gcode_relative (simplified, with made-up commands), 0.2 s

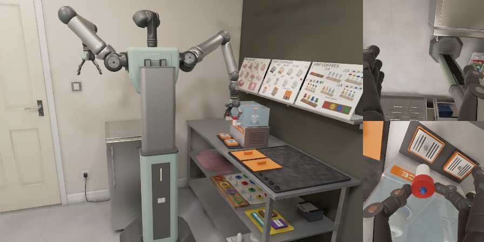R 136 -640 237, 5 -13 -99, 89 46 -2, 32, tips 0 -27 145, 23 79 145, 0 23 146, -23 79 145. L 392 399 564, 0 0 -100, 0 -100 0, 126, tips 0 76 145, 23 -74 147, 0 -74 147, -23 -74 147. Base. Camera -1556 264 728, 93 -26 -27, -27 -96 1

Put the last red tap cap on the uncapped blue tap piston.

T1 G91 G1 X-0.8 Y0.1 Z-5.0 A0.0 B0.0 C0.0 S17.3
